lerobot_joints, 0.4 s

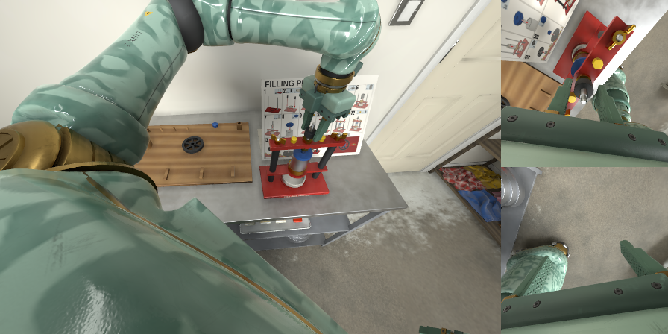R joints 21 67 -48 94 83 -72 43, 351 -449 722, 0 0 -100, 0 -100 0, 110. L joints 109 33 -97 99 135 -107 75, 481 135 1057, -1 -1 -100, -41 -91 1, 40. Torso joints 334. Base. Head 40 55. Camera 123 46 1359, 44 37 -82, 64 -77 0
{"right_j1.pos": 20.5, "right_j2.pos": 67.3, "right_j3.pos": -47.8, "right_j4.pos": 93.5, "right_j5.pos": 82.6, "right_j6.pos": -72.1, "right_j7.pos": 42.8, "right_grip.pos": 100, "left_j1.pos": 109.2, "left_j2.pos": 32.9, "left_j3.pos": -96.7, "left_j4.pos": 99.1, "left_j5.pos": 134.5, "left_j6.pos": -106.9, "left_j7.pos": 75.2, "left_grip.pos": 36, "t1.pos": 333.8, "forward.pos": 0.0, "left.pos": 0.0, "turn_left.pos": 0.0, "pan.pos": 39.8, "tilt.pos": 54.7}

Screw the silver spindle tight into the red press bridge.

{"right_j1.pos": 20.5, "right_j2.pos": 67.3, "right_j3.pos": -47.8, "right_j4.pos": 93.5, "right_j5.pos": 82.5, "right_j6.pos": -72.0, "right_j7.pos": 42.8, "right_grip.pos": 100, "left_j1.pos": 116.5, "left_j2.pos": 31.5, "left_j3.pos": -106.3, "left_j4.pos": 98.6, "left_j5.pos": 136.4, "left_j6.pos": -98.2, "left_j7.pos": 118.9, "left_grip.pos": 36, "t1.pos": 334.1, "forward.pos": 0.0, "left.pos": 0.0, "turn_left.pos": 0.0, "pan.pos": 39.8, "tilt.pos": 54.7}
